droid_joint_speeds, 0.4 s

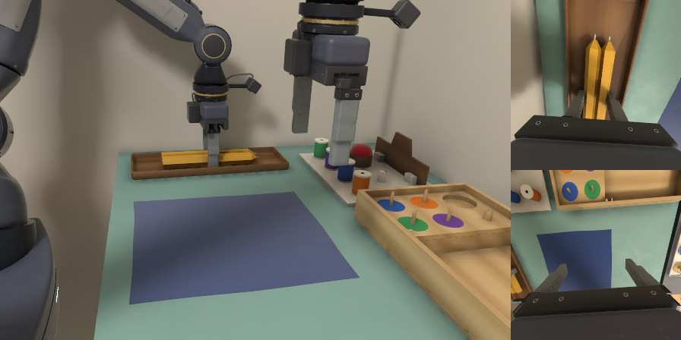R joints -33 39 -8 64 -13 87 29, 513 -34 170, 0 0 -100, 0 -100 0, 110. L joints 10 21 -1 101 -23 56 3, 442 319 18, 0 0 -100, 2 -100 0, 41. Torso joints 374. Base. Camera 306 -489 323, 26 89 -37, 97 -26 4

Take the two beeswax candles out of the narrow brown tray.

[0.00, 0.00, 0.00, 0.00, 0.00, 0.00, -0.01, 0.00, -0.01, -0.03, 0.01, -0.02, 0.01, 0.05, -0.01, 0.66, 0.000, 0.000, 0.000, 0.000]
